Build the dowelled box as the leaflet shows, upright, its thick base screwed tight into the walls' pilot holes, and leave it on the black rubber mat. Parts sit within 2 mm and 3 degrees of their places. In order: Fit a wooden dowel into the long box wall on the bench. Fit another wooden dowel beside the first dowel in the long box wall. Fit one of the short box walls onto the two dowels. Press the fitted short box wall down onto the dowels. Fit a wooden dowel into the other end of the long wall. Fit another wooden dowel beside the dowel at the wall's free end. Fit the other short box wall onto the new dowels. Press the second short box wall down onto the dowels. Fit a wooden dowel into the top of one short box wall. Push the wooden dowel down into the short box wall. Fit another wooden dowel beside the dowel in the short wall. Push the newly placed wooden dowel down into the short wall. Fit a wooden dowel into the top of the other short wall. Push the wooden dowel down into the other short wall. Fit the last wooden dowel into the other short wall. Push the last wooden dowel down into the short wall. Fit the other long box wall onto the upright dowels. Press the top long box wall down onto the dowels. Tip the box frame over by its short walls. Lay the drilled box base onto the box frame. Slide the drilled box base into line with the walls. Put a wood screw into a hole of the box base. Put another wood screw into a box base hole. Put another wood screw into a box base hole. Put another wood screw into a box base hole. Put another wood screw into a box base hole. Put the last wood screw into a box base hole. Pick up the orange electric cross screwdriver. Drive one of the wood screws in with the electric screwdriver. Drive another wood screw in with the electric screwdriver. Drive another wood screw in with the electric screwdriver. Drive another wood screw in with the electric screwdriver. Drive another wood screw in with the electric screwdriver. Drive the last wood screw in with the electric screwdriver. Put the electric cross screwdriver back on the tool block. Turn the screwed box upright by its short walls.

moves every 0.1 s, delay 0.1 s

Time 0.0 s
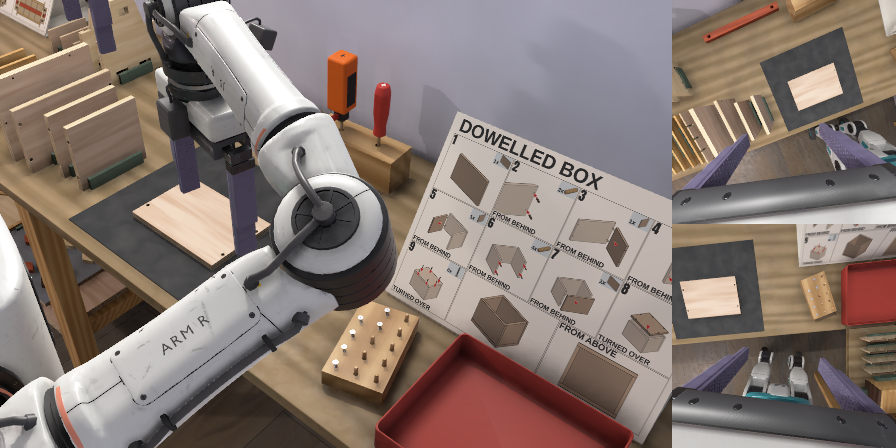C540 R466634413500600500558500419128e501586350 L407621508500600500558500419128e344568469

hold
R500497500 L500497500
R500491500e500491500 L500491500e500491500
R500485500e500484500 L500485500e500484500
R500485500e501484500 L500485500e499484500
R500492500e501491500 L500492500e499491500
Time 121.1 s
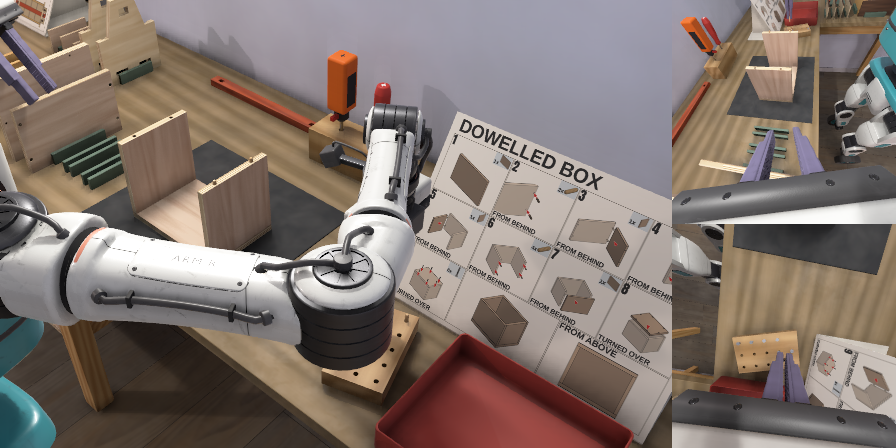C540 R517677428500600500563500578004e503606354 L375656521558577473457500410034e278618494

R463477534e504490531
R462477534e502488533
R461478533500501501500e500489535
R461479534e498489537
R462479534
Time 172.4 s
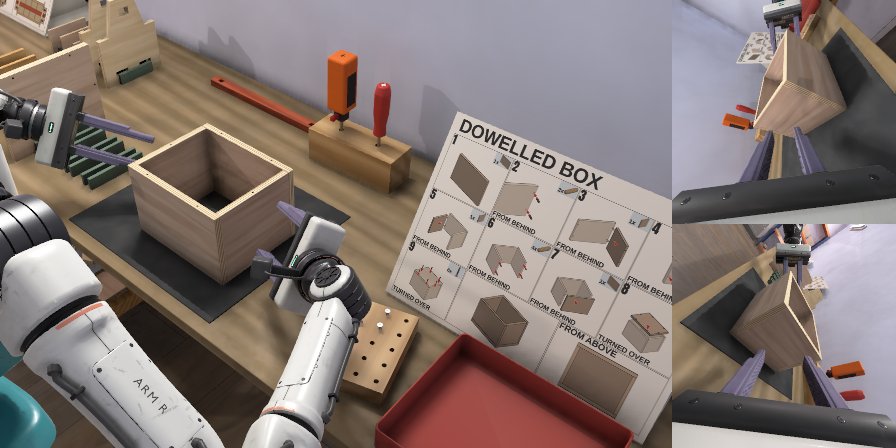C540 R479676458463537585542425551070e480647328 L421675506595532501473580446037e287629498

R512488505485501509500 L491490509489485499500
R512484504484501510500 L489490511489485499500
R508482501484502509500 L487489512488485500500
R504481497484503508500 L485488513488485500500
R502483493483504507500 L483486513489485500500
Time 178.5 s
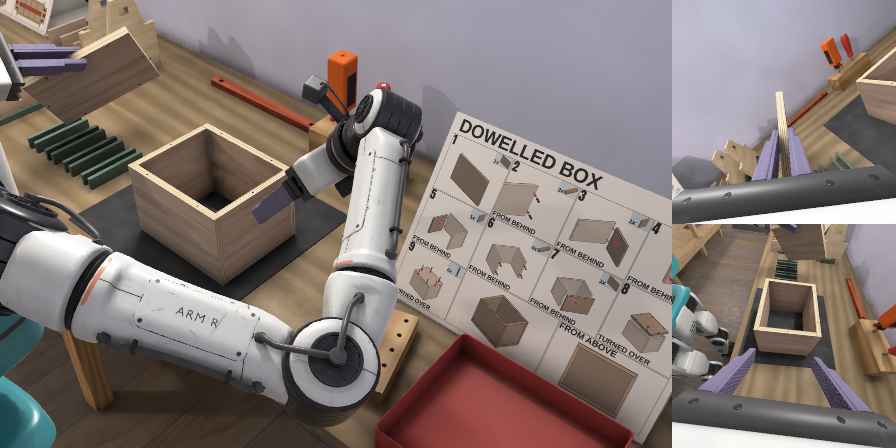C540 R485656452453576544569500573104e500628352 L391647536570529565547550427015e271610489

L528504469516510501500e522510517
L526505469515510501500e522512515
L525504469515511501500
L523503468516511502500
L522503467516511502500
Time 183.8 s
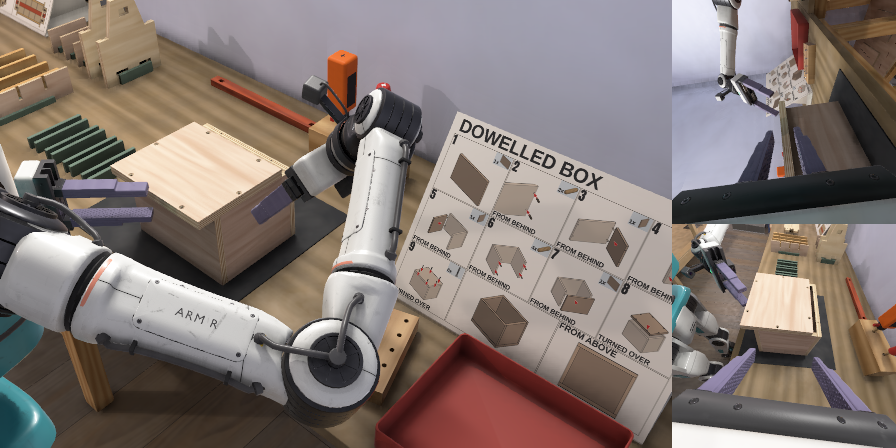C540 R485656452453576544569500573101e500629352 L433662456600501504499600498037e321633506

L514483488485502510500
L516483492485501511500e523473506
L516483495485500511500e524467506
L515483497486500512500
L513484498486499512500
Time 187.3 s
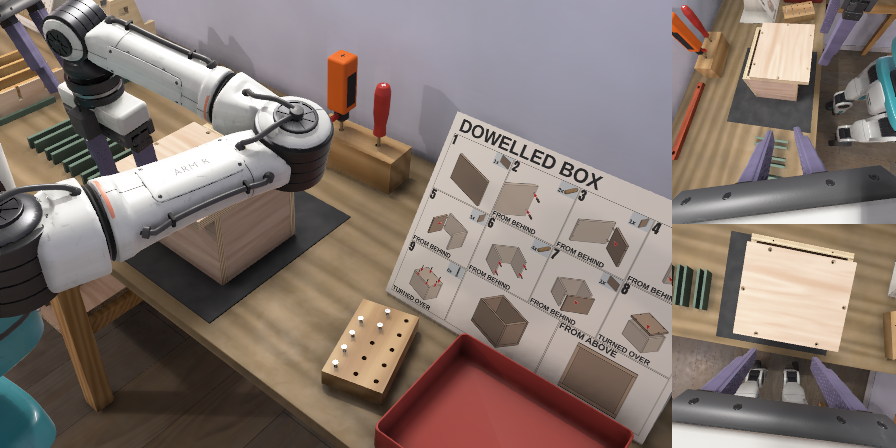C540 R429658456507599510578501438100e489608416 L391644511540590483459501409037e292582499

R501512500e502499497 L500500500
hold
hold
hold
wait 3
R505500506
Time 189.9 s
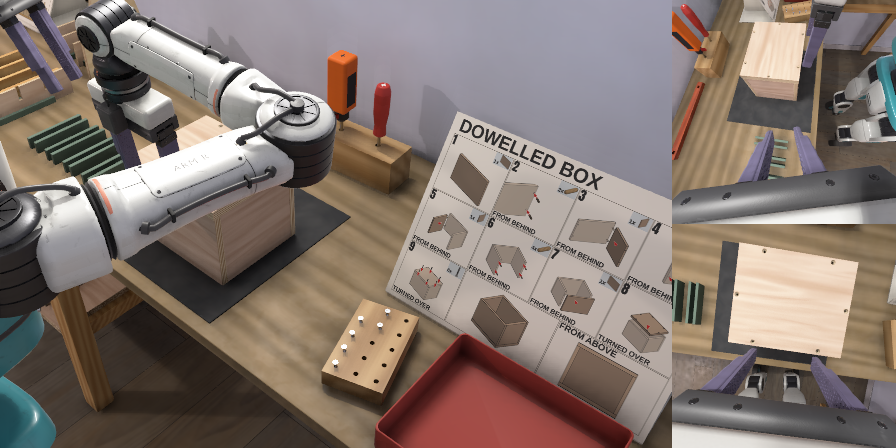C540 R435660463507599508576500435100e490605413 L391645511540590483459501409037e292582499

R535486479499501501460e521482461
R542496476499501501461e522494454
R545504476499500501500
R545507477
R545511477498500501500
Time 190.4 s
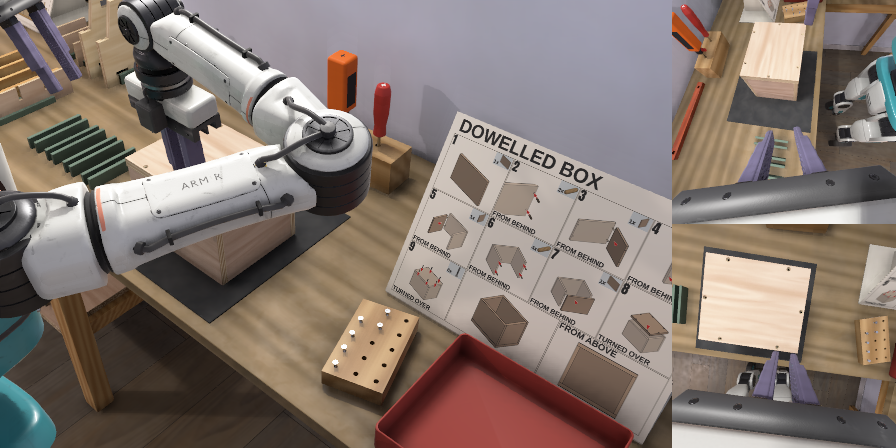C540 R454654452505600508576501435020e500601392 L391645511540590483459501409037e292582499

R545513478
R544517479498499500500
R543520479498499500500
R542523480498500501500
R541525481498500501500
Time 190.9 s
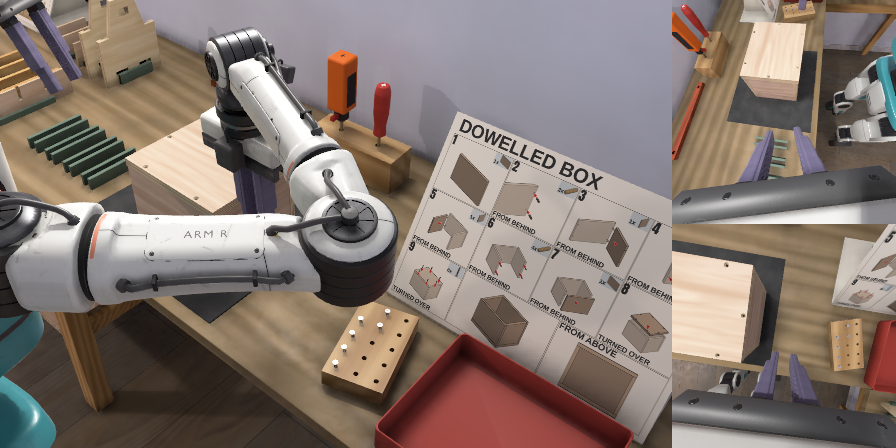C540 R478662440503600505577501436020e504607368 L391645511540590483459501409037e292582499

R541527482498499501500
R540528483
R540528484498499500500
R539527485
R534524488499500500500
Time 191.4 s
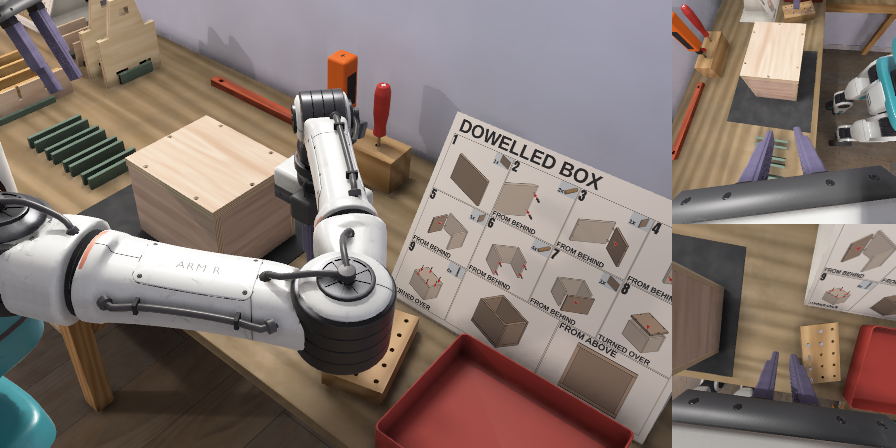C540 R498675431501600502577501437020e503611354 L391645511540590483459501409037e292582499

R527519490
R515510494
hold
hold
hold
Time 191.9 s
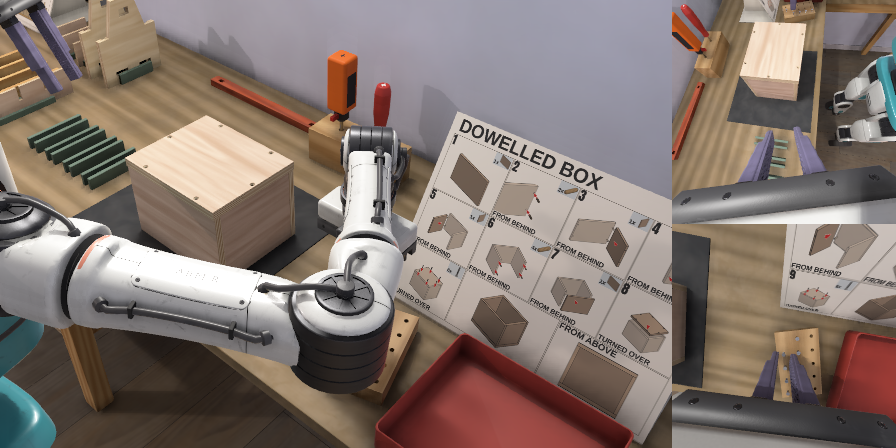C540 R512685426500600501578500437020e502612351 L391645511540590483459501409037e292582499

hold
hold
hold
R501509500
R501518500499499501500
R500519500
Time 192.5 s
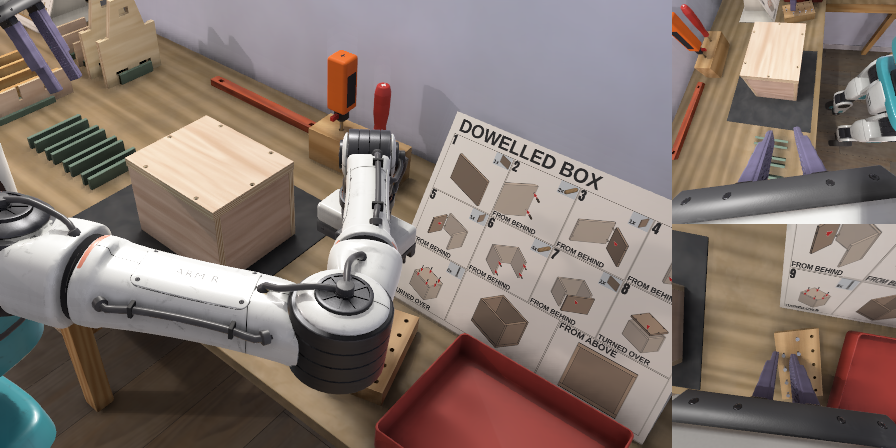C540 R512686426501600501578500437020e502612351 L391645511540590483459501409037e292582499

R500515501500500500500
R500508500
hold
R500500500
hold
R500500500500500500480
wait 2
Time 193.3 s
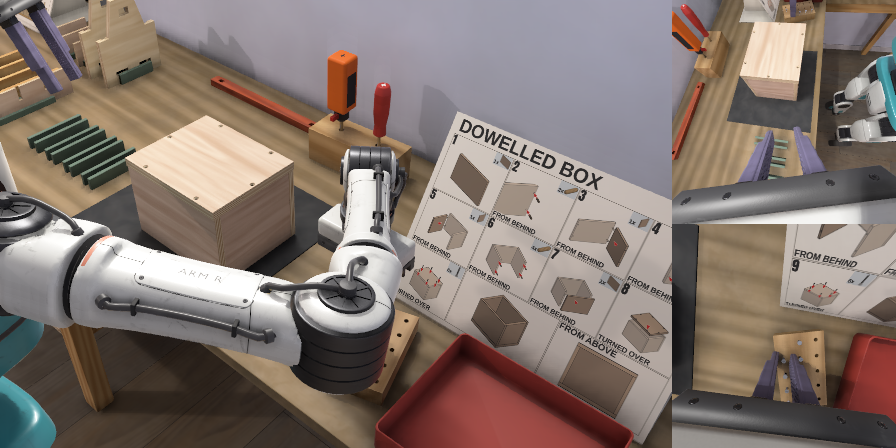C540 R512693426500600500578500438020e502614352 L391645511540590483459501409037e292582499

hold
hold
hold
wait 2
R500493500
R500485500
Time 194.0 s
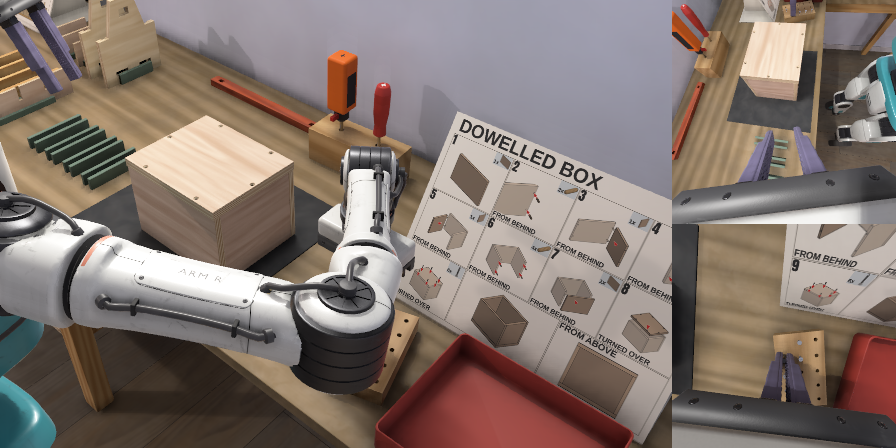C540 R512693426500600500578500437006e502614352 L391645511540590483459501409037e292582499

R500483500
R500485500
hold
R500497501
hold
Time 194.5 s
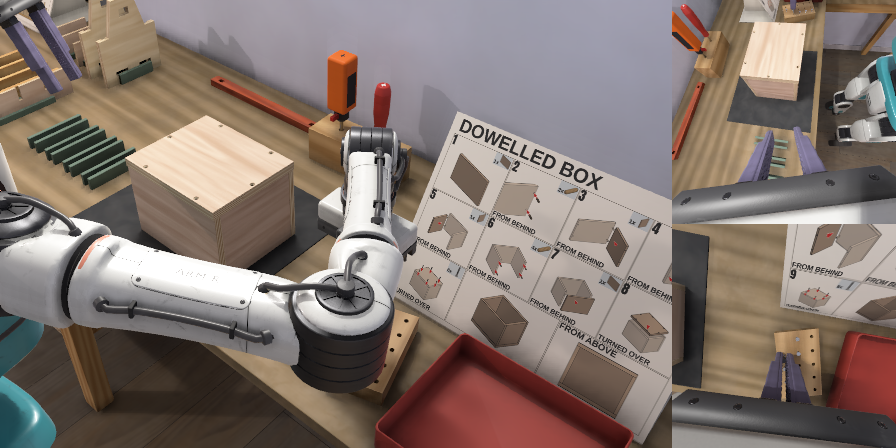C540 R512686426500600500578500437006e502613352 L391645511540590483459501409037e292582499

R500500500
R499498500
R497488503
R494477508e502492507
R484473518
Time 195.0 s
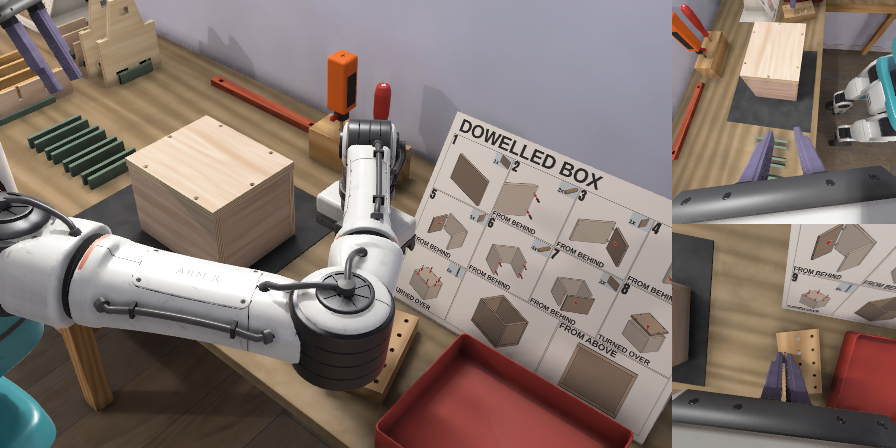C540 R511683427500600500578500437006e502612352 L391645511540590483459501409037e292582499

R475472528
R471472533500499500500
R470471533
R469471532
R469471531
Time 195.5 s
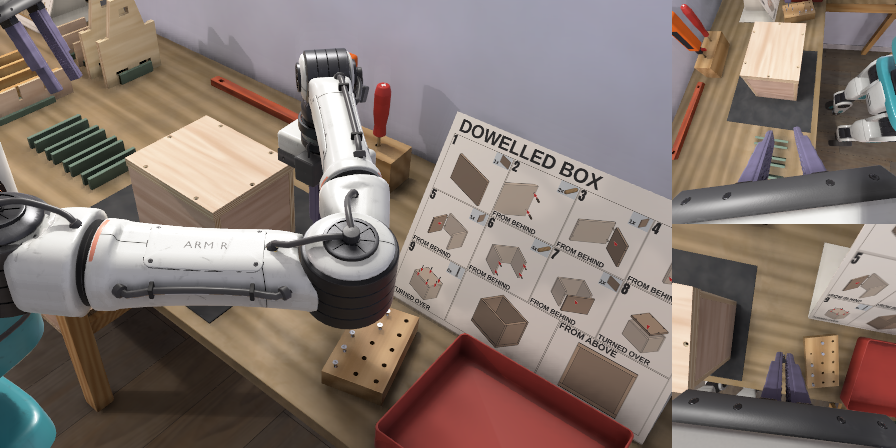C540 R497666442500600500579500438006e504609366 L391645511540590483459501409037e292582499

R468473531
R467475532e495487539
R466478533
R466481533
R471486529
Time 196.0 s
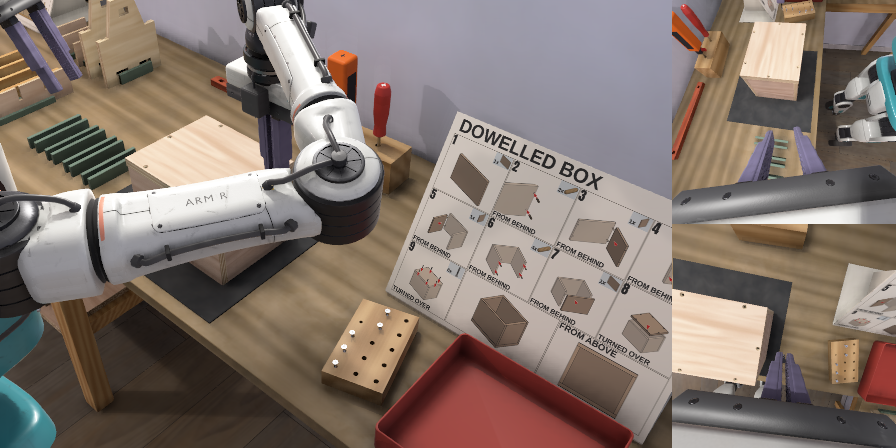C540 R479653460500600500578500438006e502603388 L391645511540590483459501409037e293582499

R478491522500501500500
R488496512
R496498504
hold
hold
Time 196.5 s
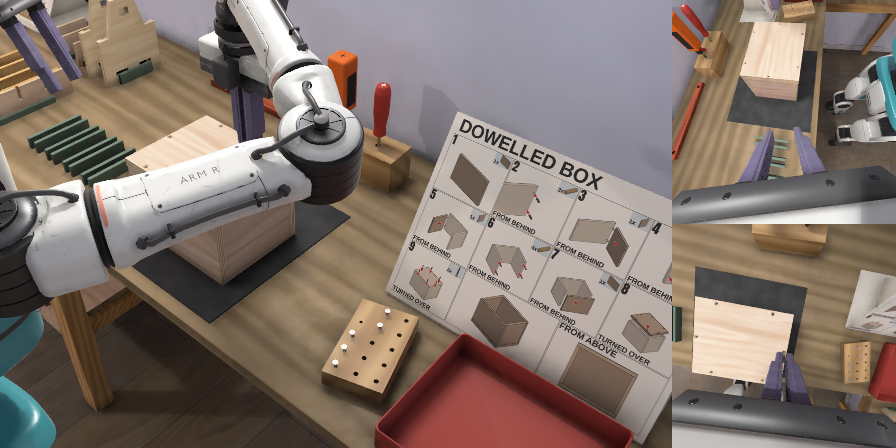C540 R471649468500600500578500437006e497601400 L391645511540590483459501409037e293582499

hold
hold
hold
R499510498
R498518497
R499519498
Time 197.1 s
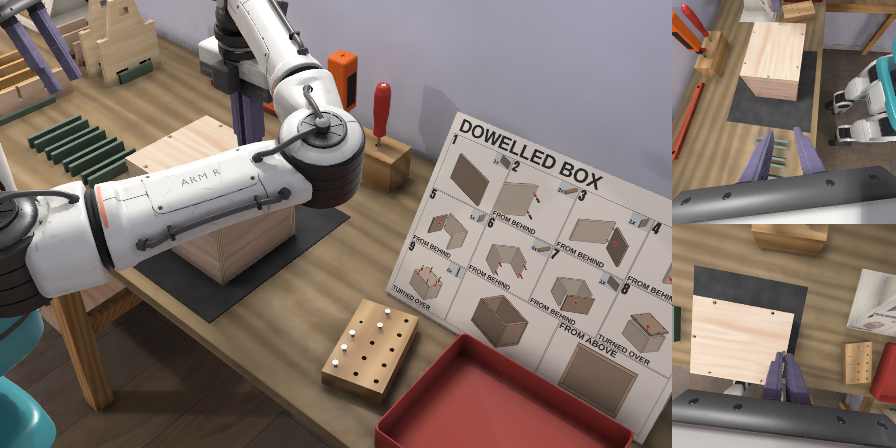C540 R470652467500600500578500437006e498602400 L391645511540590483459501409037e292582499

R500516500
R500514500
R500513500
R500508500
hold
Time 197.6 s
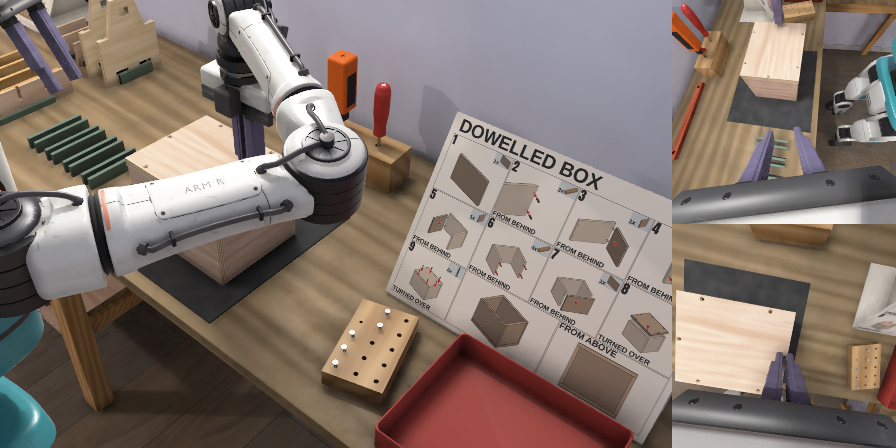C540 R470660467500600500578500437006e498606399 L391645511540590483459501409037e292582499

hold
R500501500500500500514
hold
hold
hold
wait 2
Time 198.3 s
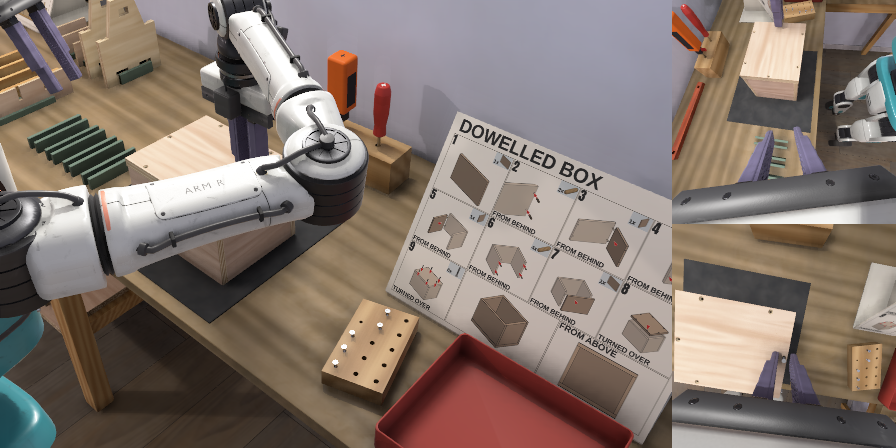C540 R470660467500600500578500437020e498606399 L391645511540590483459501409037e292582499

hold
hold
R500488500e500491500
R502477498
R512480488500500501500
R524492477
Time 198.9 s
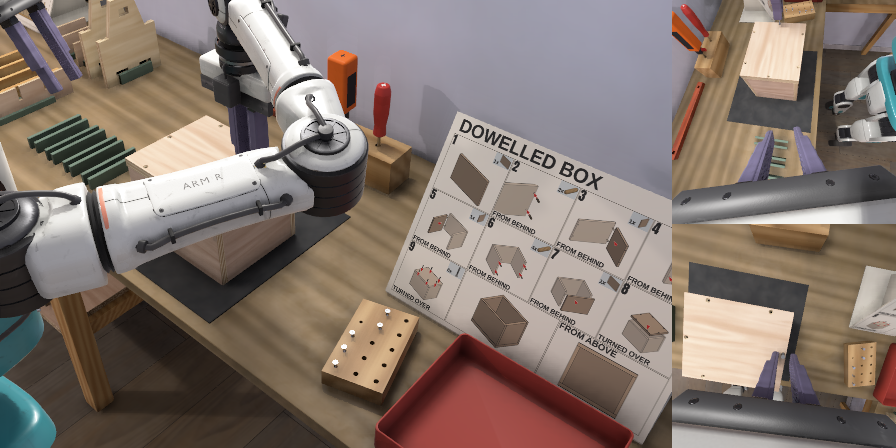C540 R471655467500600500578500437020e498603398 L391645511540590483459501409037e292582499

R531505469500499501500
R532514466
R530521466
R527524466500500500500
R526527466
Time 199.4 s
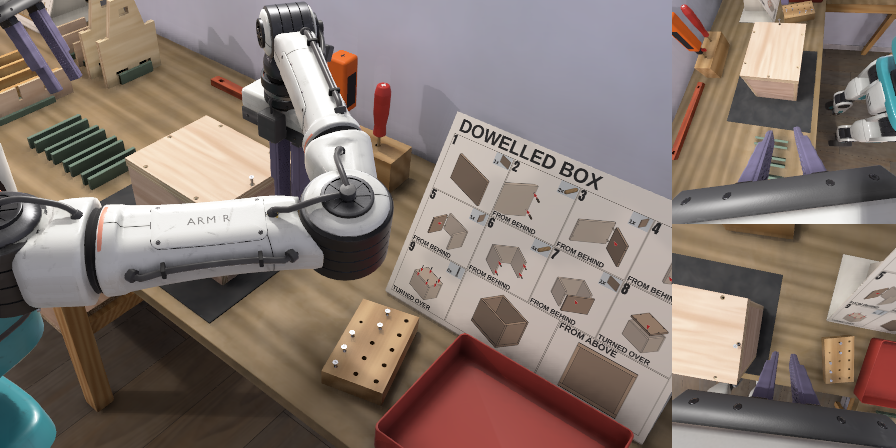C540 R487660449499600500579501438020e504606379 L391645511540590483459501409037e292582499

R525529466
R523530466e498503461
R523530466
R523528466500501499500
R522528467
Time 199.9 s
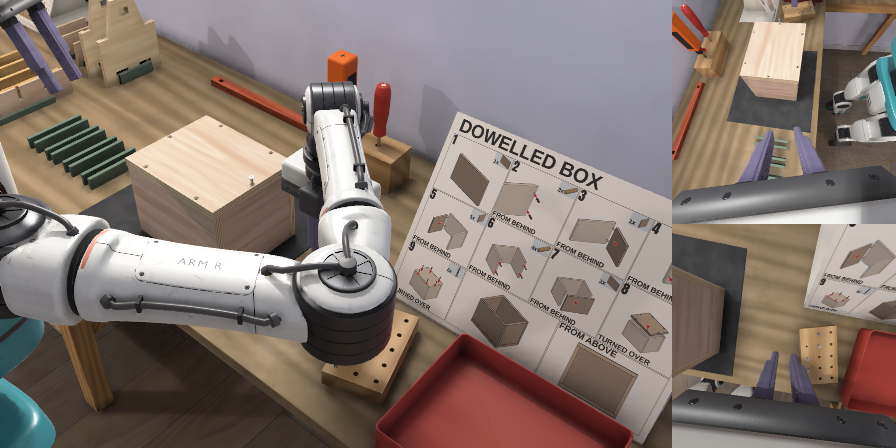C540 R499674432499600501579501438020e503610357 L391645511540590483459501409037e292583499

R520524472
R516518478
R509509488
R503503496
hold
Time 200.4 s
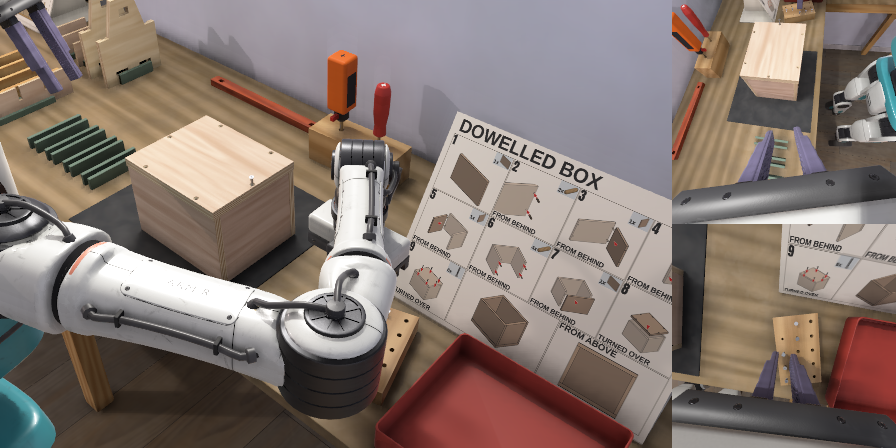C540 R509685419499600501578501438020e500611344 L391645511540590483459501409037e292583499

hold
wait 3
R500508501499500499500
R499516501
R499518500
R500515499
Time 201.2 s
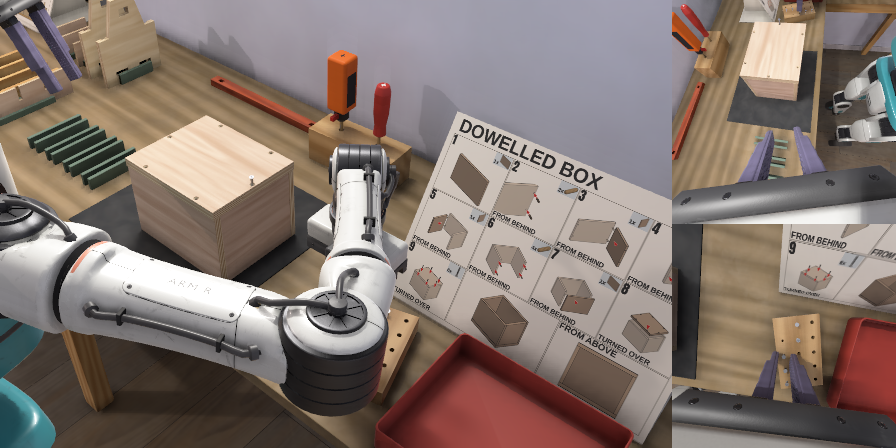C540 R509689419500600500578499437020e501612345 L391645511540590483459501409037e292583499

R500508500
hold
hold
R500500500500500500479
R501500500
hold
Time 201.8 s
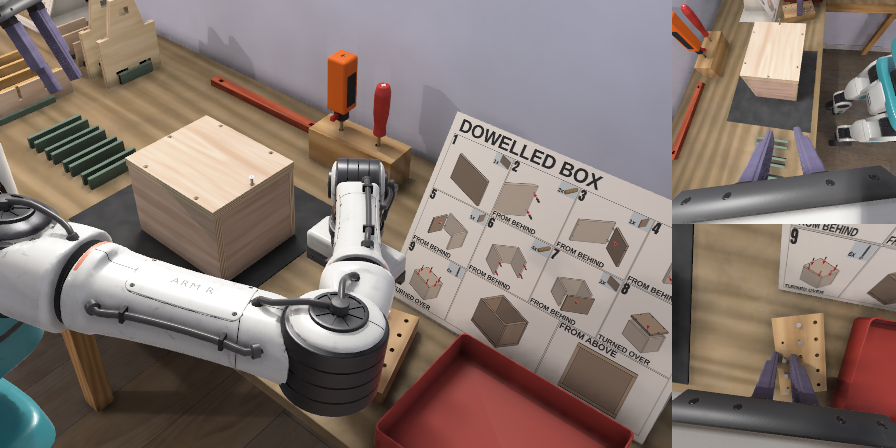C540 R509693419500600499578499437020e501613346 L391645511540590483459501409037e292583499

hold
hold
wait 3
R500492500
R500485499
R500483499
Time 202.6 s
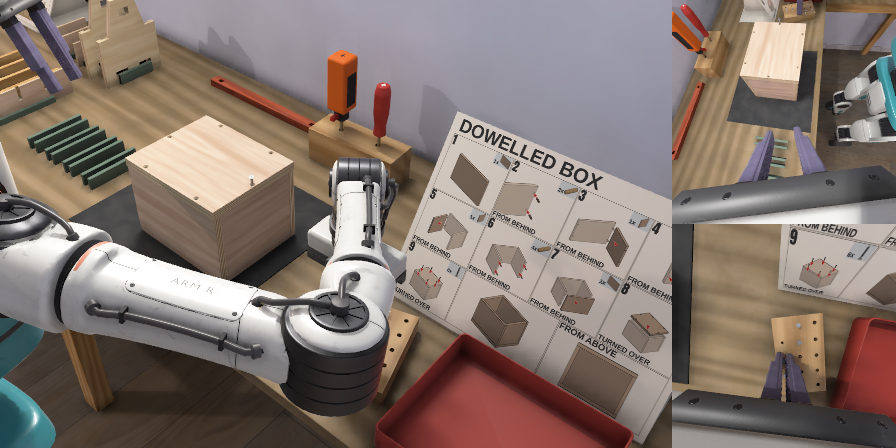C540 R509692419500600500578499437006e501613346 L391645511540590483459501409037e292583499

R500486500
R500492500
R500497500
hold
hold
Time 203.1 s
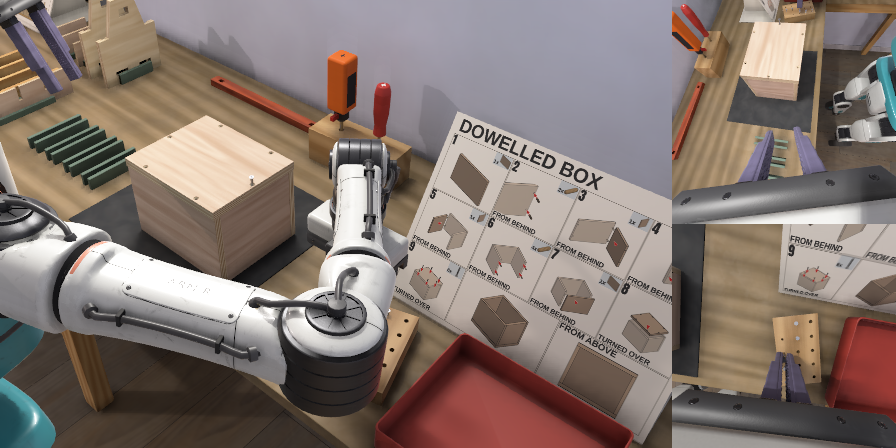C540 R509686419500600499578499437006e501611345 L391645511540590483459501409037e292583499

R496488503
R491475508
R481469518
R473468526e507494526
R468468530
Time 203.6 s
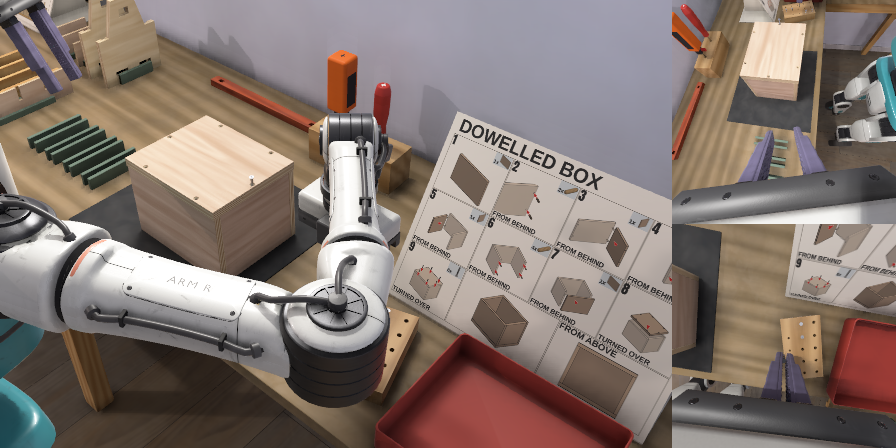C540 R504677423500600500578500437006e502611348 L391645511540590483459501409037e292583499

R466470531
R466472532500500501500
R466473533
R465475534
R464477535e496489548
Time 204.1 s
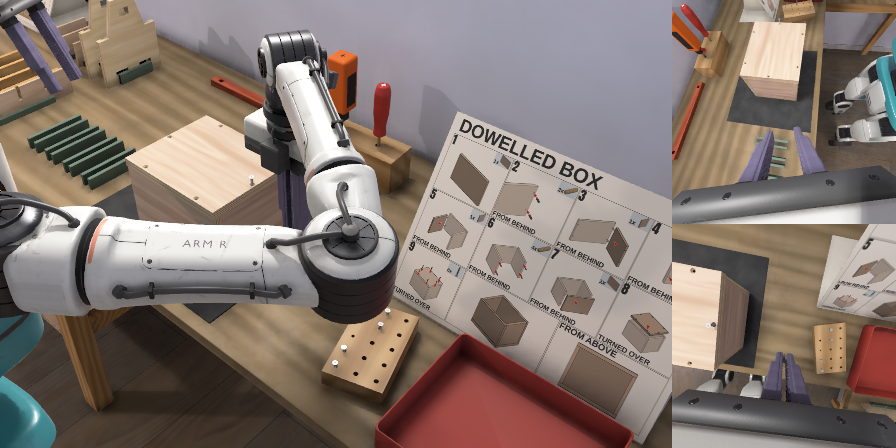C540 R486660440500600499578499437006e504607369 L391645511540590483459501409037e293582499

R464479536e493486548
R464481536500500501500e489481546
R464485537e485479545
R464488539e482483545
R464492541501500500500
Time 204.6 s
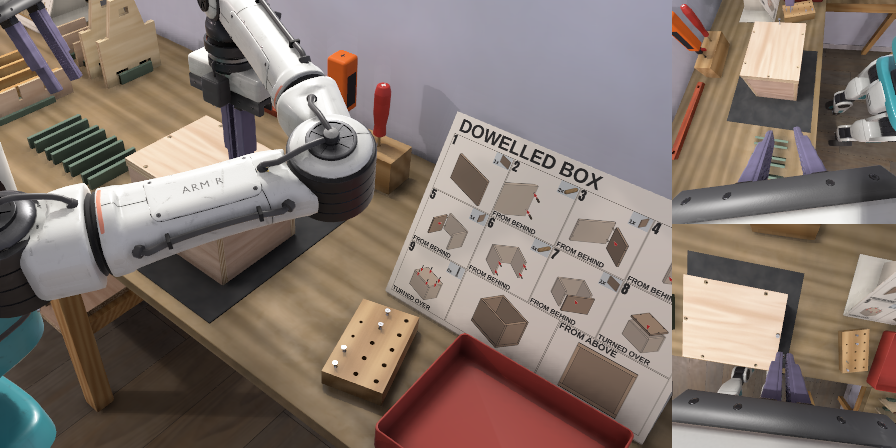C540 R466649459500600498578499437006e499599395 L391645511540590483459501409037e293582499

R464495541
R465499542
R466501543
R467503543
R468504543e463496535
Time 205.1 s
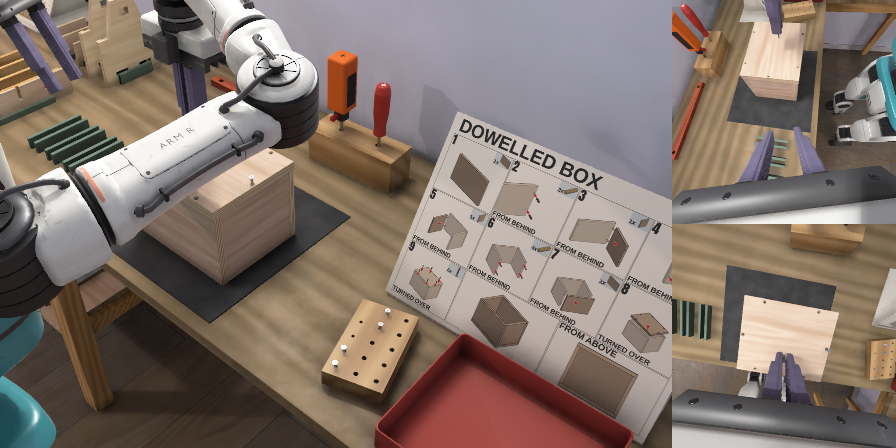C540 R449647480500600498578499437006e484595420 L391645511540590483459501409037e293582499

R472505538502500499500
R478504531
R488502518
hold
hold
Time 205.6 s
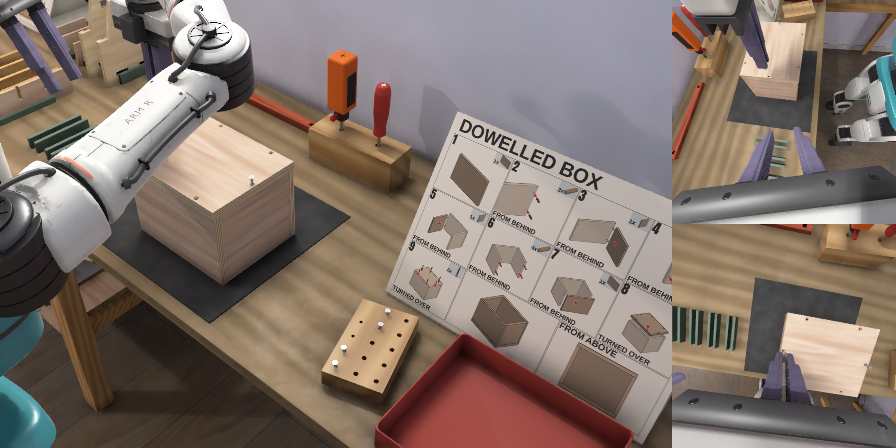C540 R433649499501600499578499437006e467594434 L391645511540590483459501409037e292582499

hold
hold
hold
hold
R499510499
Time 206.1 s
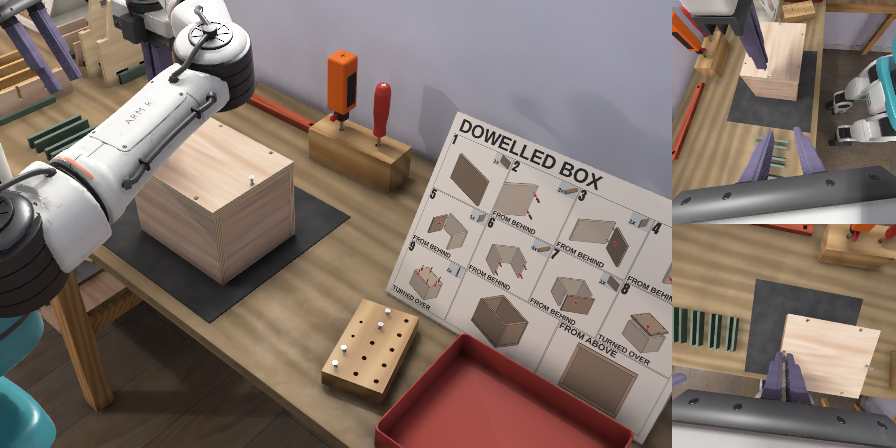C540 R434649500501600500578499437006e467594434 L391645511540590483459501409037e292582499

R499519498500500501500
R500519498
R500515499
R500514500
R500513500
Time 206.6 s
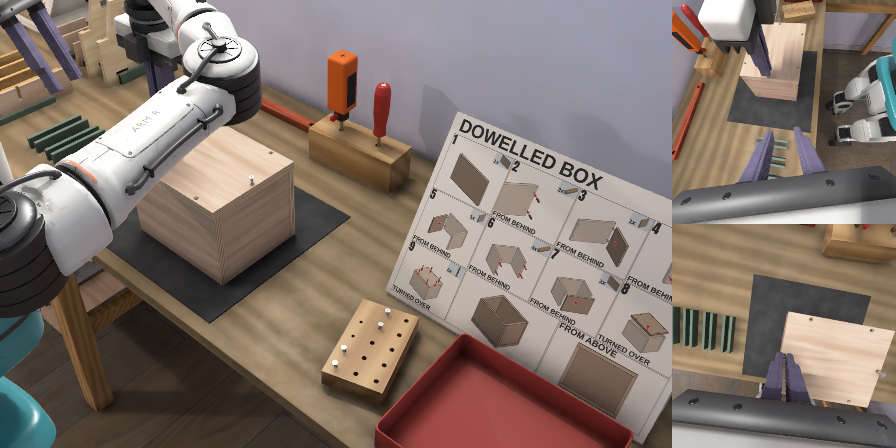C540 R433657499500600500578500437006e469599433 L391645511540590483459501409037e292582499

R500508500
hold
hold
R500501500500500500514
hold
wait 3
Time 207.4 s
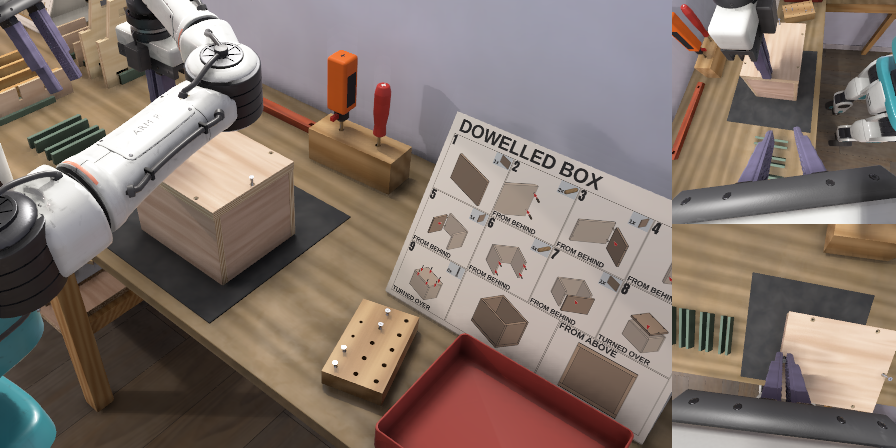C540 R433660499500600500578500437006e469600433 L391645511540590483459501409037e292582499

hold
hold
hold
R500487500
R502475498
R512476485e514485488
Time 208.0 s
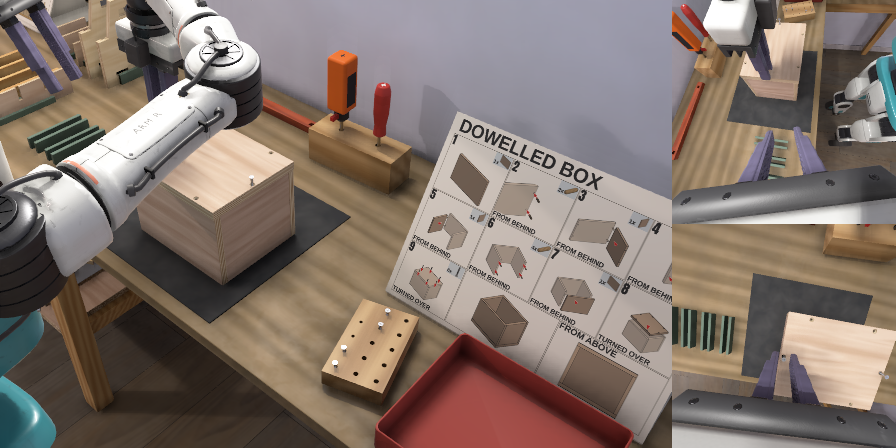C540 R433656499500600500578500437020e469600433 L391645511540590483459501409037e292582499

R523484471500501499500
R531491463
R533496460
R533500459
R533503458
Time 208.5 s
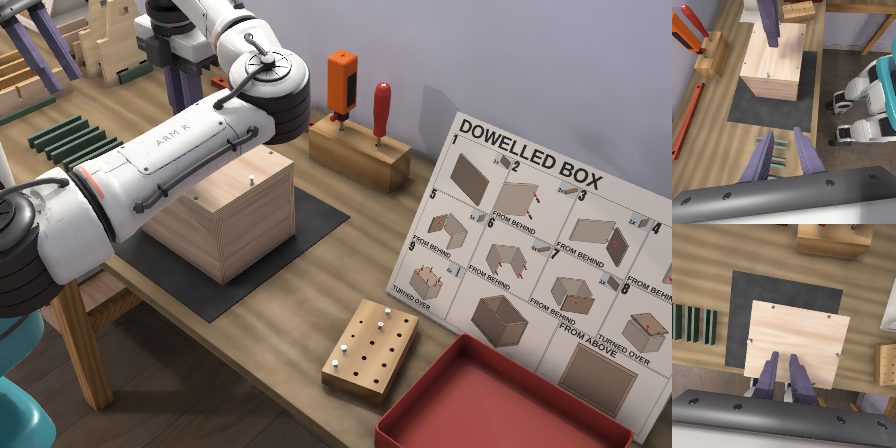C540 R447650482501600501577500436020e484596420 L391645511540590483459501409037e292582499

R533506458e528504459
R533508459e524503457
R532510459
R532512459
R532514460
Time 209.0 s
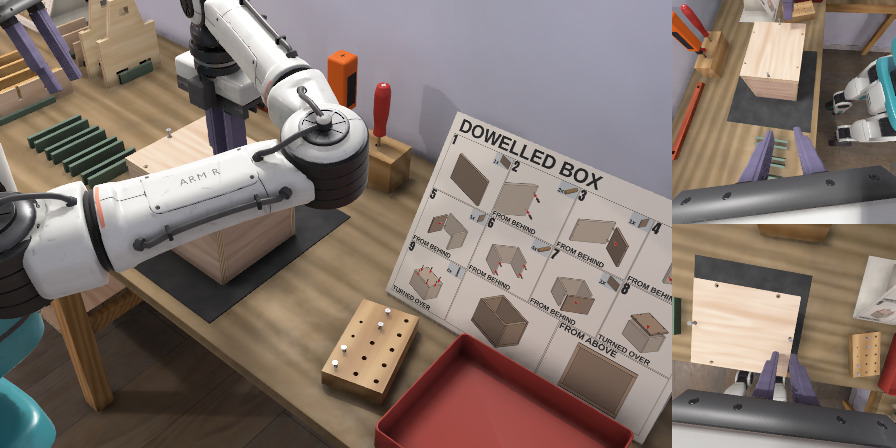C540 R465654460501600501577500436020e499599397 L391645511540590483459501409037e292583499

R532516461
R531518462
R531520463
R531522463
R530524464
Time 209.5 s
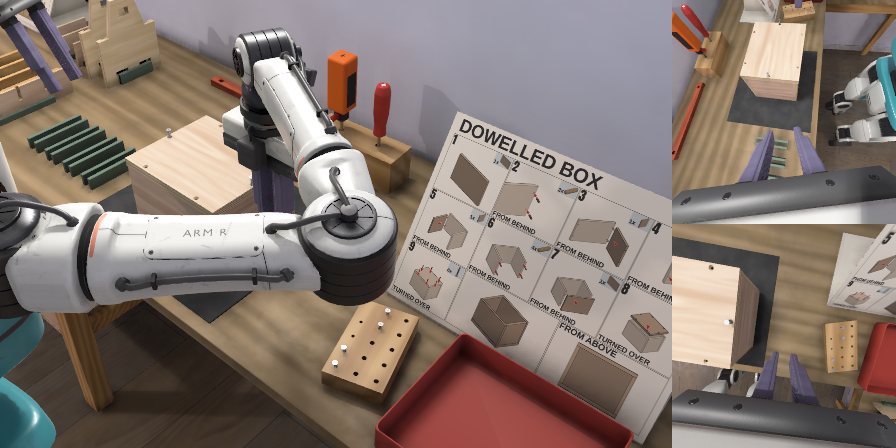C540 R483663439500600500577500437020e504605370 L391645511540590483459501409037e292583499

R529526465
R529527466
R529528467
R528527468
R525525472500499500500
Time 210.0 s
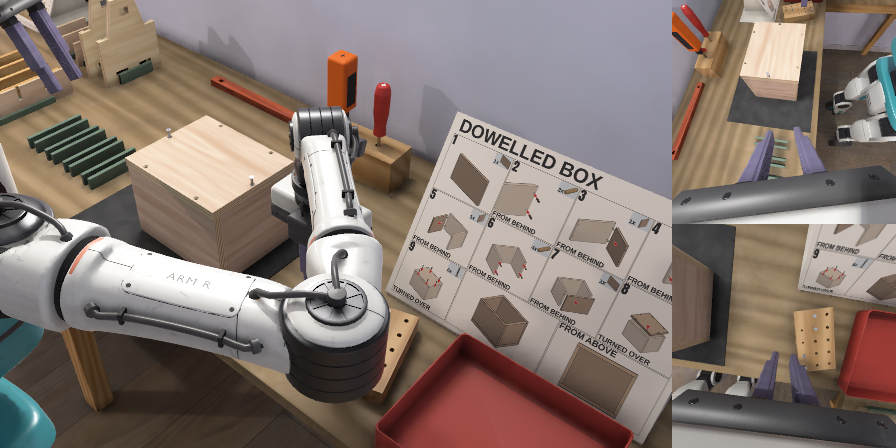C540 R499678420500600500577500437020e501609347 L391645511540590483459501409037e292583499

R520520477
R511511487
R504504496
hold
hold
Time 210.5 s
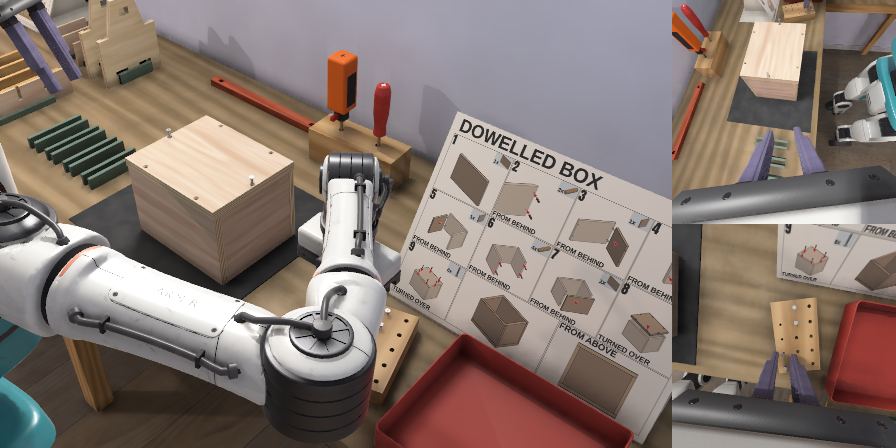C540 R506685412500600500578500437020e498609338 L391645511540590483459501409037e292583499

hold
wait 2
R499508501
R499516501
R499518500
R500515500
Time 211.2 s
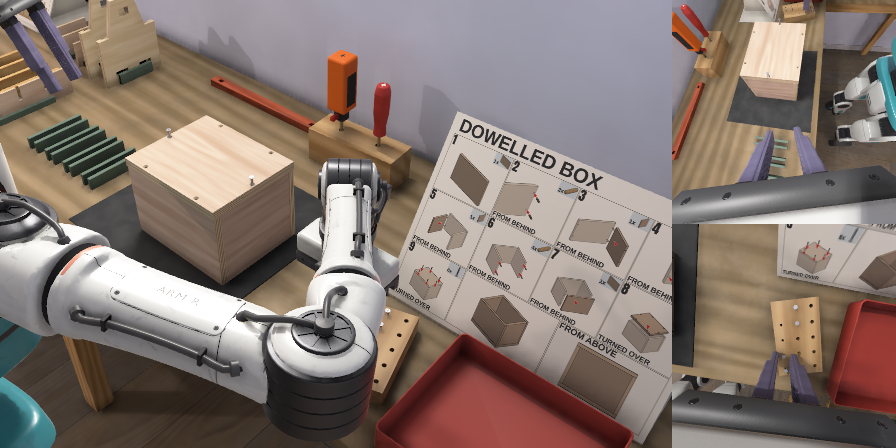C540 R506689412500600500578500437020e498610338 L391645511540590483459501409037e292583499

R500508500
hold
hold
hold
R500500500499500500479
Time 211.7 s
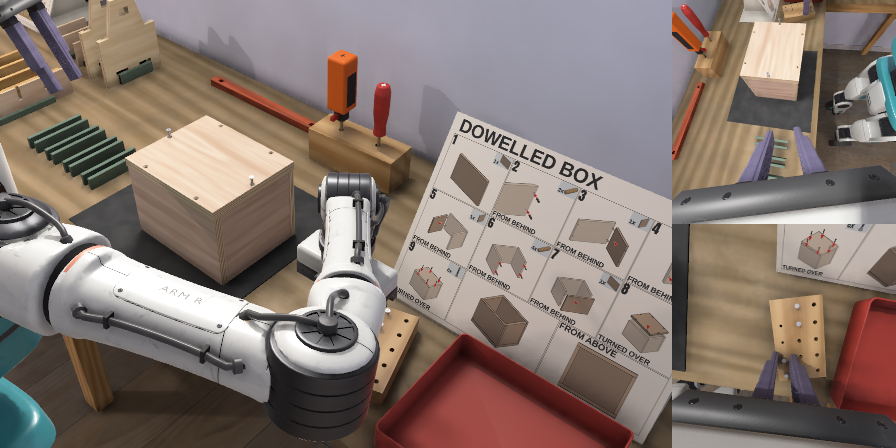C540 R505693412500600500578500437020e498611339 L391645511540590483459501409037e292583499

hold
R501500500
hold
hold
hold
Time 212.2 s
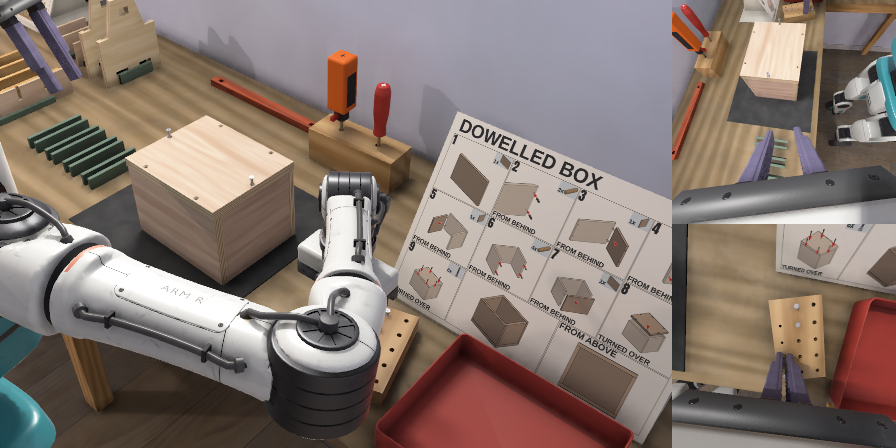C540 R506693412500600499578499437006e499611339 L391645511540590483459501409037e292583499

hold
hold
R500499500
R500493500
R500486500
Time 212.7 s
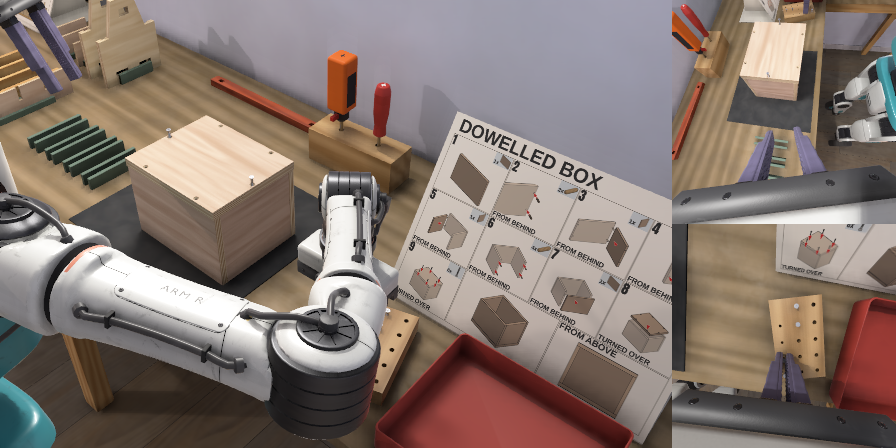C540 R506692412500600499578499437006e499611339 L391645511540590483459501409037e292583499

R500483500
R500485500
R500491500
hold
hold
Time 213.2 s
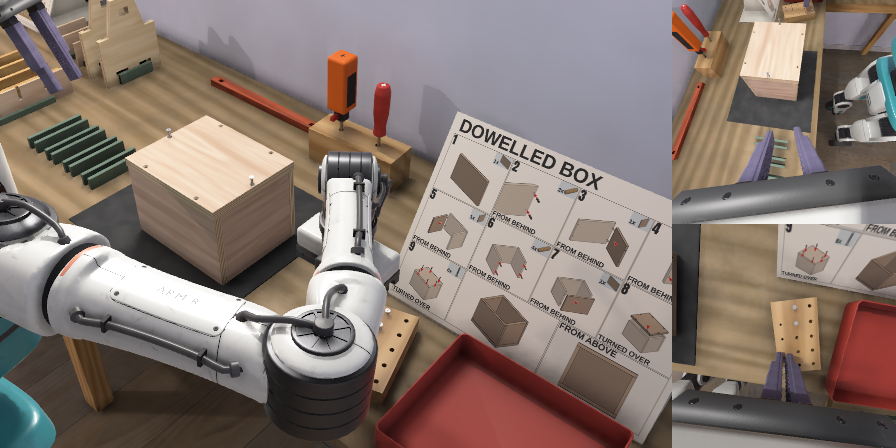C540 R506685412500600499578499437006e498610338 L391645511540590483459501409037e292583499

hold
R496489503
R491477508e502494504
R480472517500500501500
R470472525
R465473529
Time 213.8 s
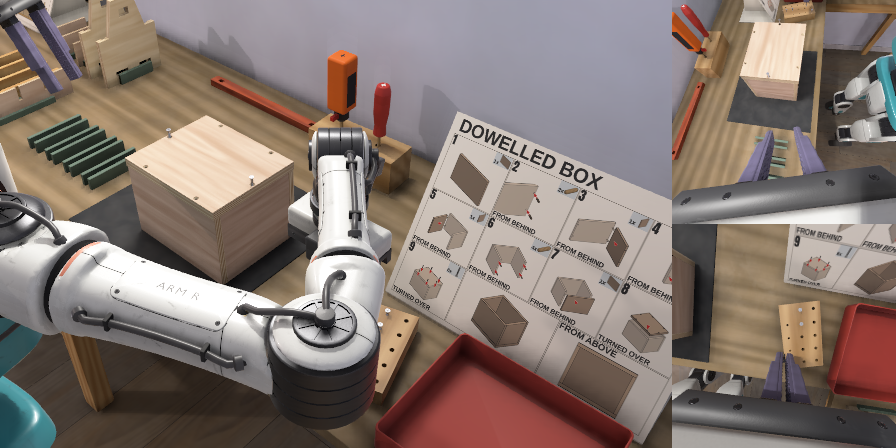C540 R503679415500600500578500437006e499608341 L391644511540590483459501409037e293582499

R464473530
R465473530
R465473530
R465473531e504488543
R465474531e501485544
